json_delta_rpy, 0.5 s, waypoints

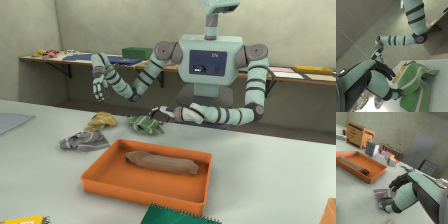R 453 -410 162, 16 41 -90, 98 0 18, 40, tips 13 13 105, 18 66 106, 3 66 106. L 407 -188 64, -9 -63 -77, 10 77 -64, 34, tips 13 -16 104, 17 -63 106, 4 -63 105. Base. Camera 1283 77 470, -90 -22 -37, -25 97 3

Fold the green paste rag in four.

{"right": {"position": {"x": -1.3, "y": -0.3, "z": -0.5}, "rotation": {"roll": 0.3, "pitch": 0.5, "yaw": -0.1}, "thumb": {"thumb_x": -0.3, "thumb_y": -0.7, "thumb_z": 0.3}, "index": {"index_x": 0.0, "index_y": 0.2, "index_z": 0.0}}, "left": {"position": {"x": 5.2, "y": -7.9, "z": -19.7}, "rotation": {"roll": -0.4, "pitch": 0.1, "yaw": -0.7}, "grip": 0.43, "thumb": {"thumb_x": 0.2, "thumb_y": 0.4, "thumb_z": 0.0}, "index": {"index_x": 0.0, "index_y": -0.2, "index_z": 0.0}, "middle": {"middle_x": 0.0, "middle_y": -0.2, "middle_z": 0.3}}, "base": {"forward": 0.1, "left": 0.1, "turn_left": 0.0}}
